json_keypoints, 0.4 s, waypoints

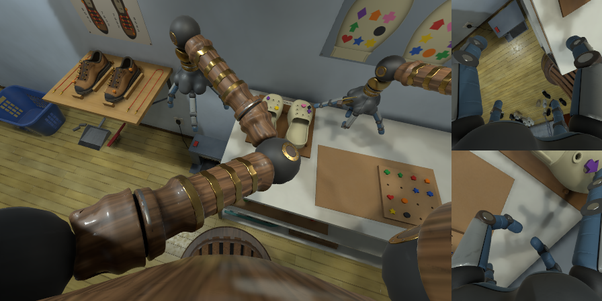R 682 -527 125, 1 0 -100, 88 -48 1, 31, tips 0 -25 163, 144 0 160, 0 25 163, -146 0 157. L 633 127 257, 0 0 -100, 0 -100 0, 195, tips 0 110 179, 110 0 179, 0 -110 179, -110 0 179. Base. Camera 103 -2 854, 48 2 -88, 4 -100 0
{"right": {"points": [681.0, -526.6, 244.8, 659.8, -514.5, 124.6, 704.4, -538.9, 125.0], "thumb": [0.0, -25.3, 163.0], "index": [143.7, 0.0, 159.7], "middle": [0.1, 25.2, 162.7], "ring": [-145.5, 0.0, 157.4]}, "left": {"points": [633.5, 127.2, 377.5, 633.3, 19.2, 257.7, 633.5, 234.6, 257.2], "thumb": [0.0, 109.7, 178.9], "index": [109.8, 0.0, 178.8], "middle": [0.0, -109.8, 178.8], "ring": [-109.8, 0.0, 178.8]}, "base": [0.0, 0.0, 0.000]}

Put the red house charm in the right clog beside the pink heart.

{"right": {"points": [593.9, -638.9, 222.0, 569.4, -634.9, 101.9, 619.6, -643.6, 102.2], "thumb": [0.0, -25.6, 163.1], "index": [146.4, 0.0, 157.0], "middle": [0.1, 24.9, 162.7], "ring": [-145.3, 0.0, 157.7]}, "left": {"points": [633.5, 126.8, 377.9, 633.3, 19.0, 258.0, 633.5, 234.4, 257.7]}}
